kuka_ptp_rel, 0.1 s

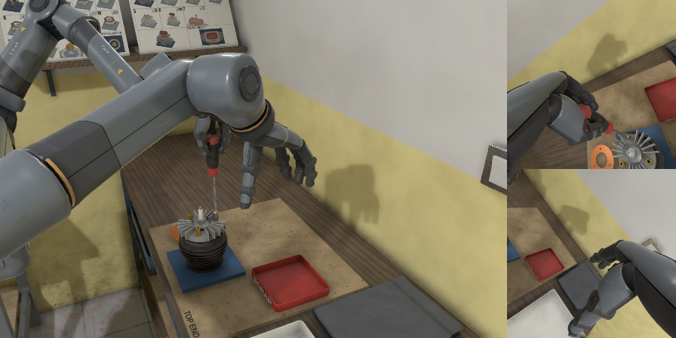R joints 69 111 -45 119 112 -65 13, 515 -335 418, 0 1 -100, 94 35 0, 96, tips 17 -13 122, 29 106 123, 6 107 125, -18 107 121. L joints 136 51 -113 118 91 -65 103, 549 15 349, -1 0 -100, -97 -25 1, 22, tips 16 -28 123, 25 -65 124, 6 -68 124, -13 -40 62. Torso joints 723. Base. Camera 223 -862 738, 40 81 -43, 89 -45 -2

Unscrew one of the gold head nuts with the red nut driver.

L: PTP_REL {A1 0.36, A2 -4.25, A3 0.15, A4 -4.31, A5 5.15, A6 -5.48, A7 7.55}
L: GRIP(7.0)
L: SET_ring({ring_x 0.0, ring_y 0.0, ring_z -1.9})
